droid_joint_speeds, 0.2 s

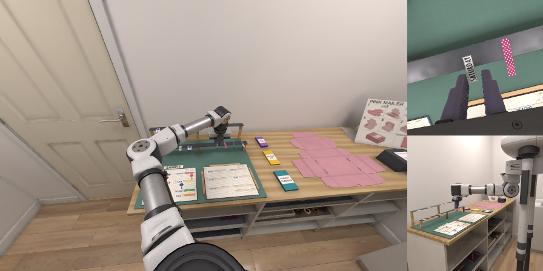R joints -32 90 88 89 99 85 -57, 831 -130 950, 20 -2 -98, -2 -100 1, 19. Torso joints 680. Base. Camera 256 -6 1483, 78 -5 -63, -7 -100 0

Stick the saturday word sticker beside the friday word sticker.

[0.04, 0.01, 0.00, -0.06, -0.01, 0.03, -0.06, 0.83, 0.000, 0.000, 0.000, 0.00]
